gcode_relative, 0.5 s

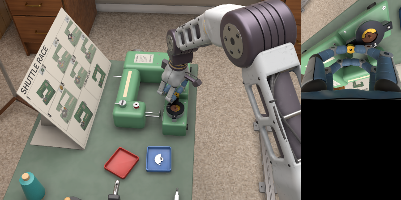R 620 -552 91, 13 -8 -99, 48 87 0, 13, tips 18 -14 130, 18 15 130, -18 6 131, -18 -6 131. Base. Camera 550 275 999, 11 -65 -75, -99 -12 -4

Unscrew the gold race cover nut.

G91 G1 X1.7 Y10.6 Z0.0 A-0.4 B0.4 C32.6 S0.0
M100 (thumb) 0.0 -7.3 4.4
M100 (index) 0.0 11.7 6.7
M100 (middle) 0.0 11.8 7.8
M100 (ring) 0.0 -11.8 7.8
